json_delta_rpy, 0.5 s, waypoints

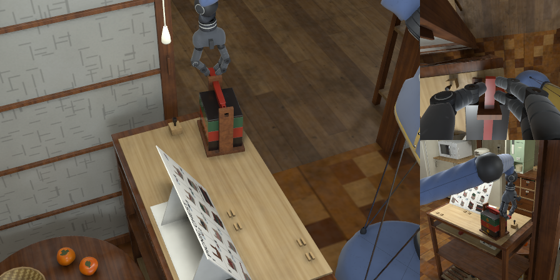R 766 -377 211, -6 2 -100, -100 -8 6, 14, tips 0 -18 175, 15 18 177, -15 19 177. Base. Camera 951 1257 1478, -8 -71 -70, -99 12 -1

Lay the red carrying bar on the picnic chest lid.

{"arm": {"position": {"x": -1.1, "y": 8.5, "z": -0.5}, "rotation": {"roll": 0.7, "pitch": 0.4, "yaw": 0.0}, "grip": 0.00, "thumb": {"thumb_x": 0.0, "thumb_y": 18.7, "thumb_z": -8.6}, "index": {"index_x": 0.0, "index_y": -16.8, "index_z": -6.8}, "middle": {"middle_x": 0.0, "middle_y": -15.7, "middle_z": -6.0}}}
